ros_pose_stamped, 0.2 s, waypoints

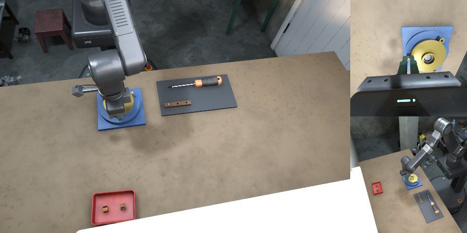R 596 46 70, 0 0 -100, -100 -7 0, 7. Base. Camera 986 120 750, -46 13 -88, 18 98 6
pose: {position: {x: 0.5963, y: 0.0465, z: 0.0696}, orientation: {x: 0.733, y: -0.680, z: 0.000, w: 0.001}}
gripper: {position: 0.0075}
base: {forward: 0.0000, left: 0.0000, turn_left: 0.000}

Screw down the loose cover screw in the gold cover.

pose: {position: {x: 0.5968, y: 0.0458, z: 0.0699}, orientation: {x: 0.532, y: -0.847, z: 0.000, w: 0.002}}
gripper: {position: 0.0002}
base: {forward: -0.0001, left: -0.0001, turn_left: 0.000}
